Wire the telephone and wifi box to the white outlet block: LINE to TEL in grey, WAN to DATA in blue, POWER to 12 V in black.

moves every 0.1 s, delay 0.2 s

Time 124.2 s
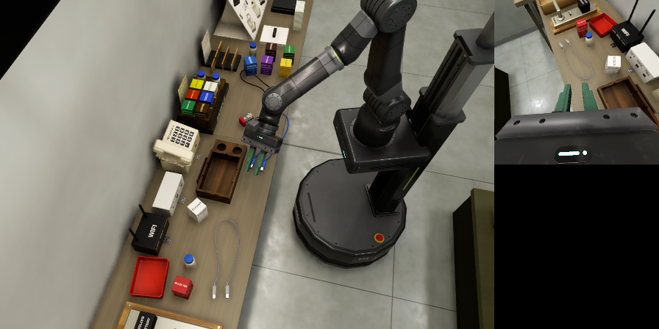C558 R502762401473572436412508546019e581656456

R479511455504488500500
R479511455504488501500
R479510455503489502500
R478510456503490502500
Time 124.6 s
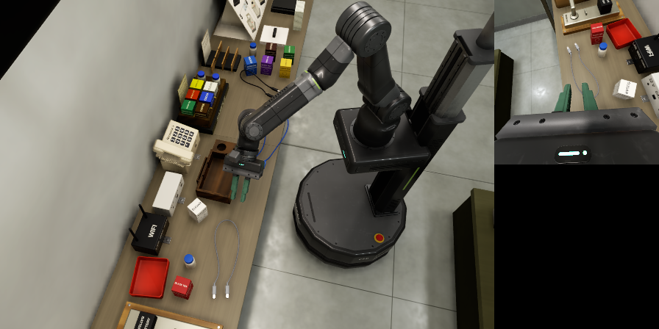C558 R492768381486576436404507528019e567665443

R478510457504490502500
R479509459503490502500
R482508463502492502500
R487506472502494502500
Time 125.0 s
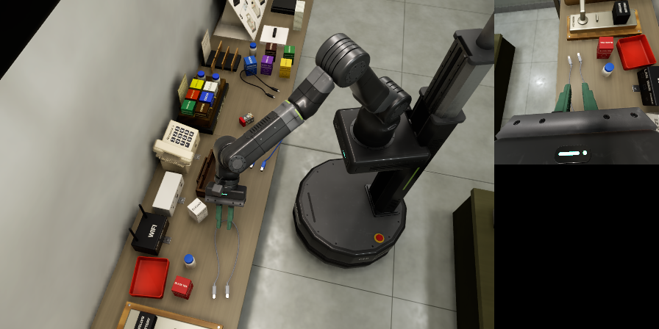C558 R482773361494579439401503513019e556678430

R491504482501496502500
R496501492
R499499499500500501500
hold
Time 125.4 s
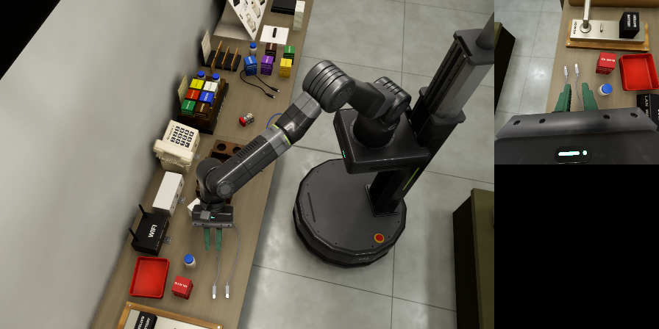C558 R476776350498581441400500505019e552686424

hold
hold
hold
R501498501
R502498502
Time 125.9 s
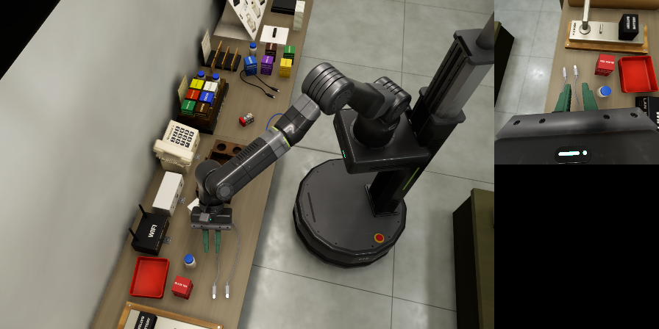C558 R476775350497581441400500505019e552686424

hold
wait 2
R500506495501499500500
R500515489502499500500
R501526483503498500500
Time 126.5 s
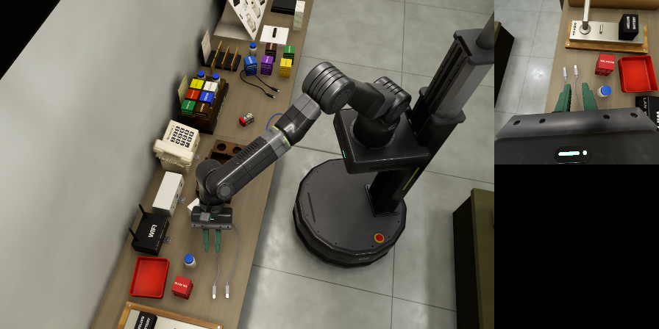C558 R476775350497581442400500505019e552687423

R501533480504497500500
R501535478505497500500
R501533480505497500500
R502525485503498500500
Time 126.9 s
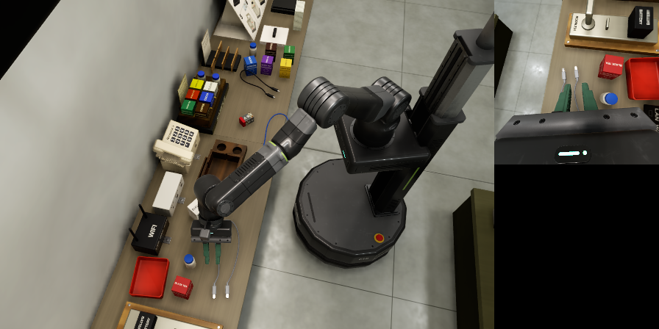C558 R476788341500584446400500501019e549698414

R501516490
R500506495500500501500
R501501499
hold
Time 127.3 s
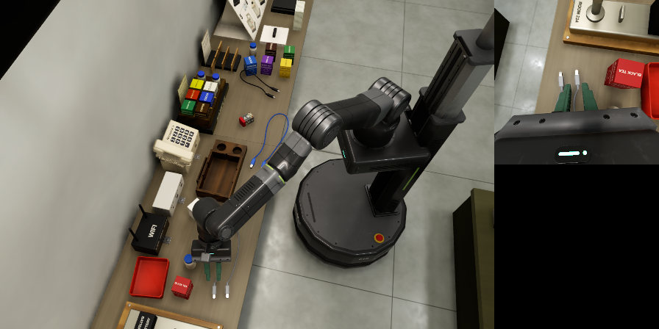C558 R476798335501586450400500499019e547706409

hold
R501501500500500503497
R502503498500500506496
R504505495500500509500
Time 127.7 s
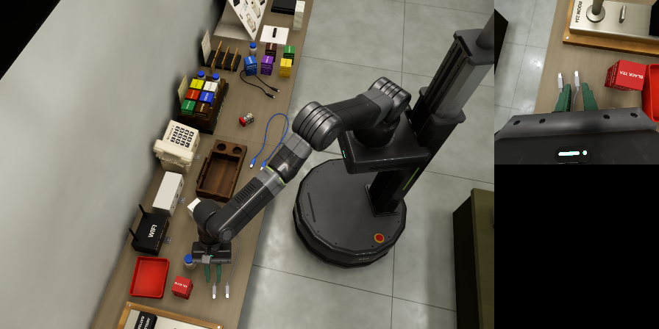C558 R476798335500586450400499499019e548706409

R504507494500500512500
R503507494500500513500
R503506494500500511500
R503507496499500508500
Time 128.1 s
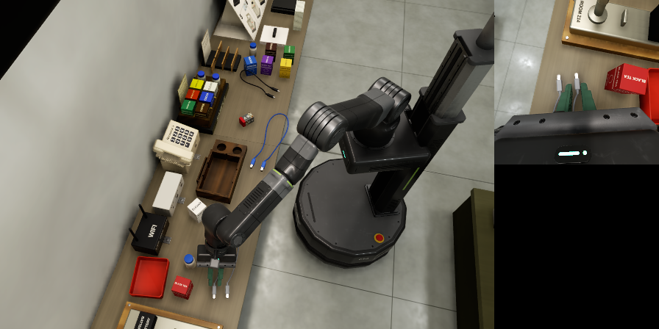C558 R478802332487586450401484498015e552703407

R502508498499500505500
R500507500
R500507501
R501506501
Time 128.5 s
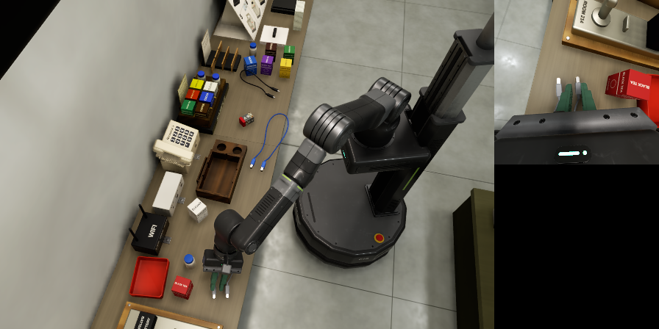C558 R478805330479584449403474498015e554704405

R501505501
hold
R501502501
hold
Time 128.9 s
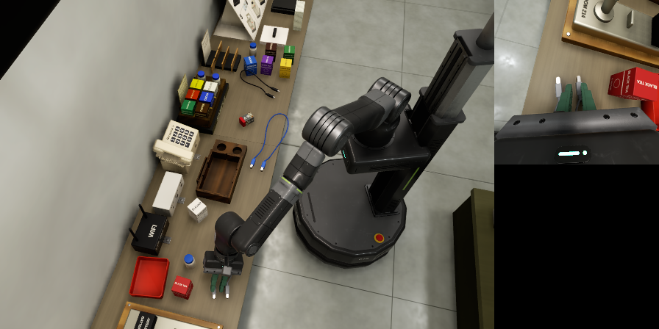C558 R478808330478583449403474498015e553705404

hold
R499502501
R498502501
R497502501
R496503501
R496504501
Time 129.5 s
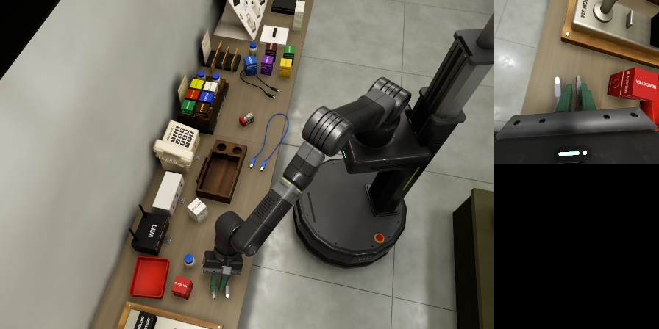C558 R477807330478583449404474498015e553705404

R497504501
R499503501
R499501501
hold
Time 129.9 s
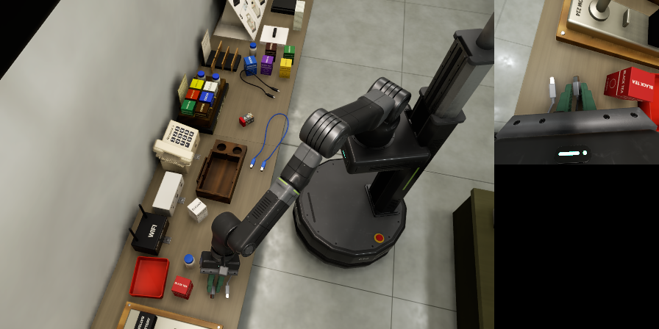C558 R475809330478584449403474498015e551707404

hold
R500498500500500500497
R500498500500500500496
R501499501500500500508
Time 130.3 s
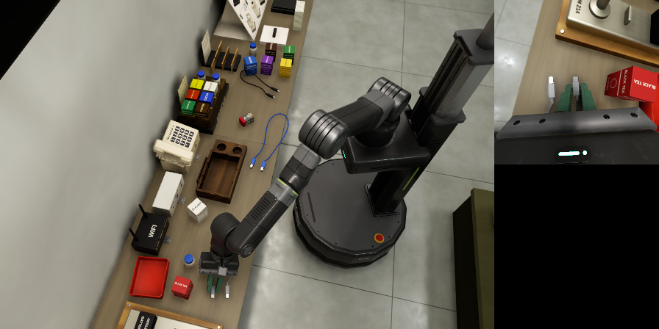C558 R475809330479584449403474498015e551708404

hold
hold
R501498501500500500508
hold
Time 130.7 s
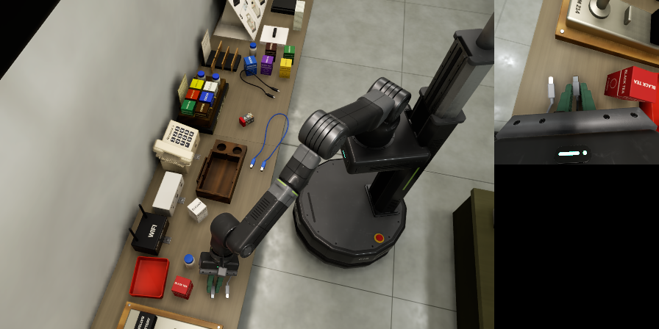C558 R475809330479584450403475498015e551708404

R500498501500500496500
R499498501500500490500
R499499501500500485500
R499500501500500484500
R500500502500500485500
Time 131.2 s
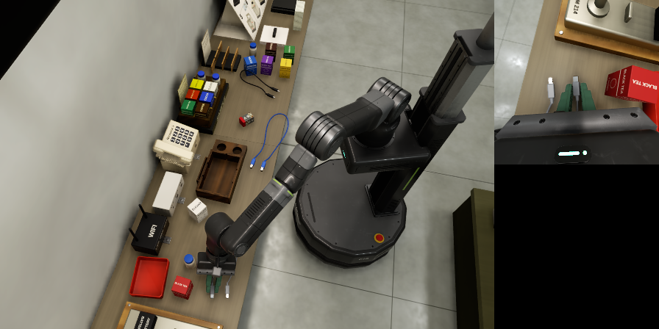C558 R474809330490586450401488498014e548712405

R501500502500500487500
R501501501500500493500
R501502501500500499500
R501502501500500503500
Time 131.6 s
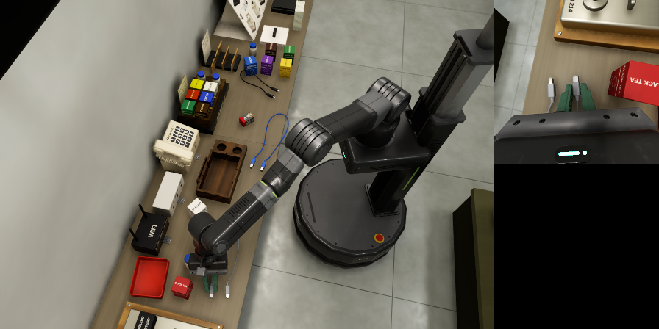C558 R474810330505587450400506499014e543719405

R501502501500500505508
R501502501500500504500
hold
R501502501
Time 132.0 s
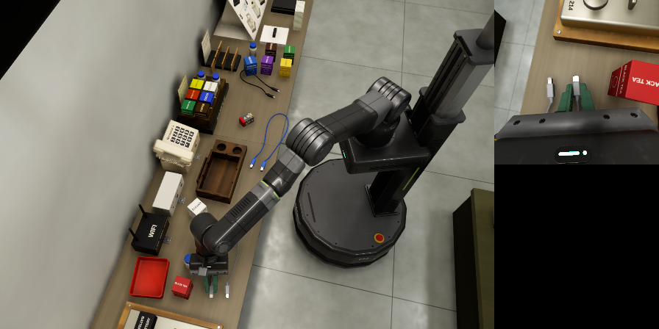C558 R474810330501587450400500499013e544717405

hold
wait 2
R501501501500500500490
R501499501
hold
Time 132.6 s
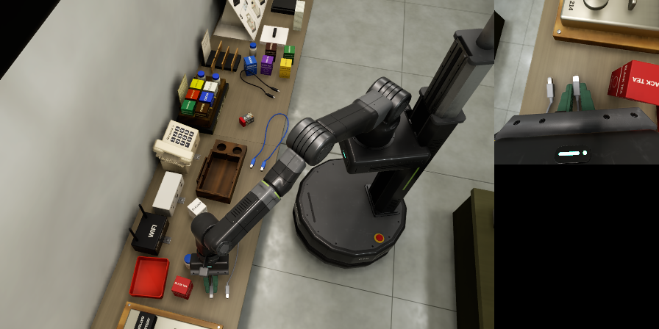C558 R474810330501587450400500499012e544717405

hold
R501489501499500501500
R502477501497501501500
R501464500493504501500
R499458499490507501500
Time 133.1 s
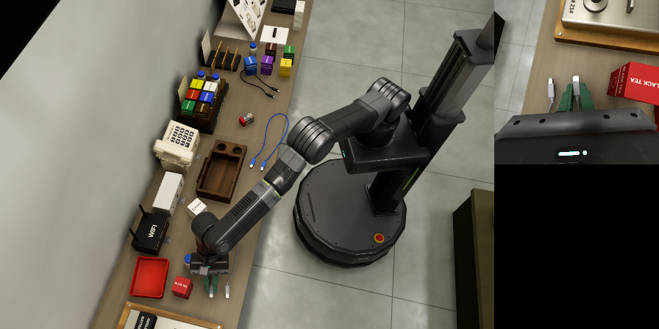C558 R474806330500586448400499499012e545713406

R499457499487509501500
R500460501485511500500
R502466510486512498500
R505472521487513497500
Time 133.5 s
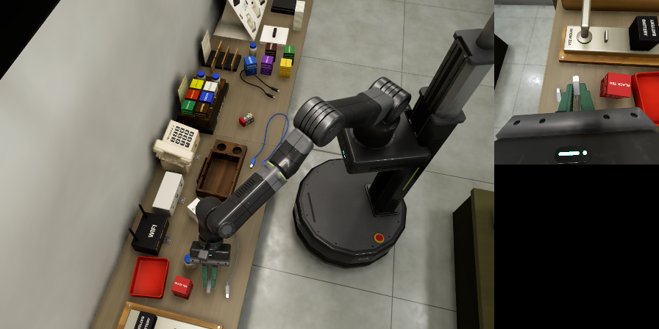C558 R474788330491575434401499513012e549699413

R508480530488514497500
R510486535490515496500
R511492537491515496500
R511495538493516496500
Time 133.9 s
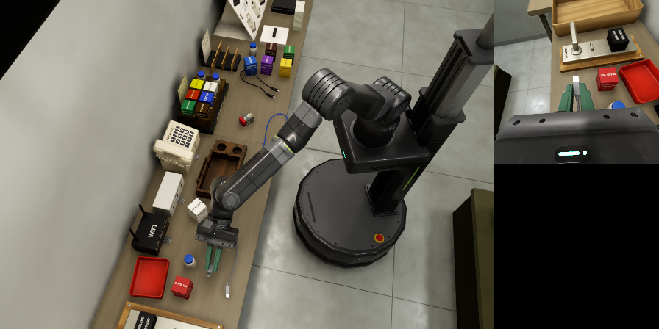C558 R477779341479563425406508533012e554685423

R511497539494517496500
R511498539495517496500
R511500540497517496500
R511500542499517495500
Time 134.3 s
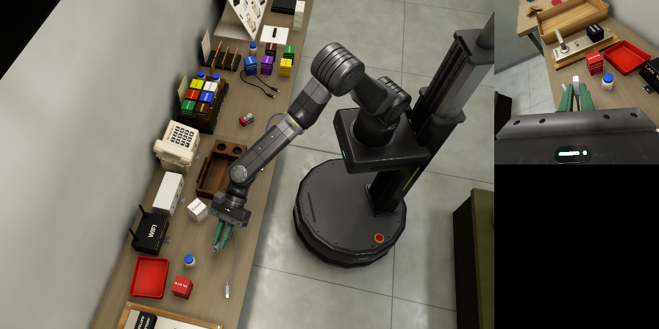C558 R481778358463557426418518555012e559675433

R512500547501518496500
R511500551502518497500
R509500554504517498500
R506501556505516498500
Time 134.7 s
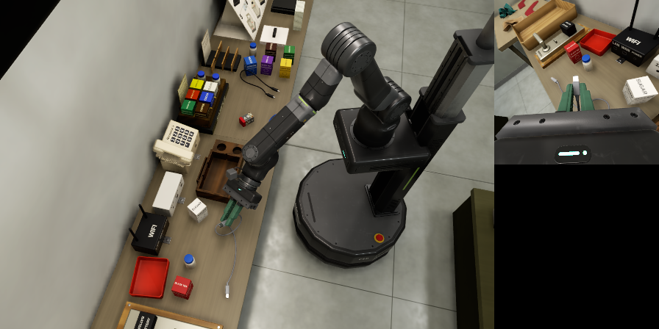C558 R486778378448559439437522575012e565667442

R503501557506515499500
R500501557506516500500
R496500557506517501500
R493500557505517501500
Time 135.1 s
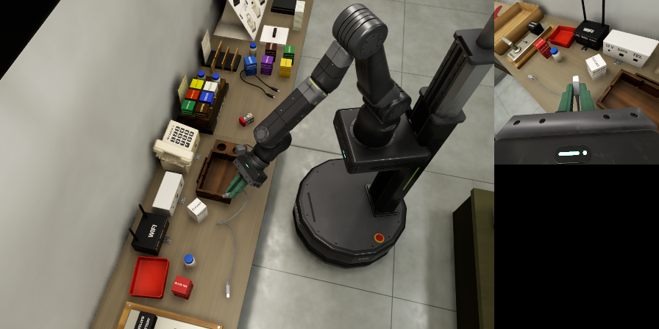C558 R487779402436564458457516589012e571661449

R489500557505517501500
R488501557506517501500
R487501556506517501500
R487502555505517501500
